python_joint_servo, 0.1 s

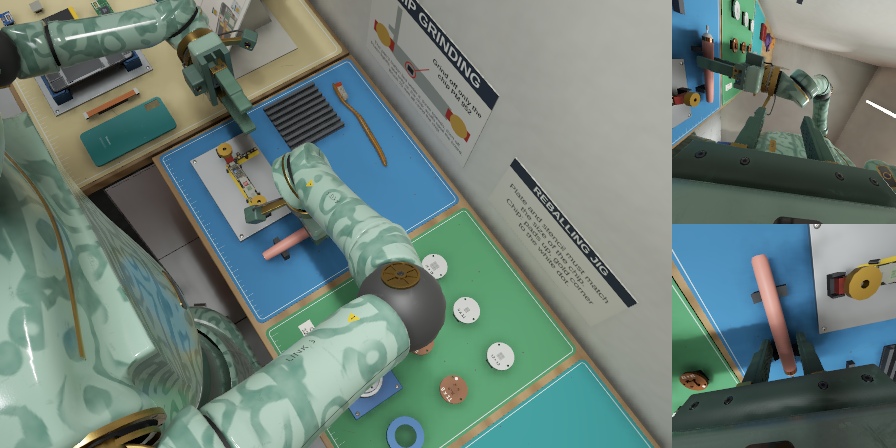R joints 79 -2 -120 79 -125 70 72, 388 39 26, 6 0 -100, 0 100 0, 35. L joints 5 41 -14 94 159 -92 22, 362 189 199, 0 -100 0, 0 0 100, 50. Torso joints 405. Base. Camera 189 -283 990, 23 29 -93, 84 -55 3
right.servo_j([1.371, -0.037, -2.086, 1.385, -2.186, 1.225, 1.252])
right.gripper.move(0.035)
left.servo_j([0.095, 0.724, -0.242, 1.645, 2.770, -1.598, 0.393])
left.gripper.move(0.050)
torso.move(0.405)
base.move(0.000, 0.000, 0.000)

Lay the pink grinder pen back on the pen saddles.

right.servo_j([1.446, -0.010, -2.059, 1.476, -2.166, 1.273, 1.261])
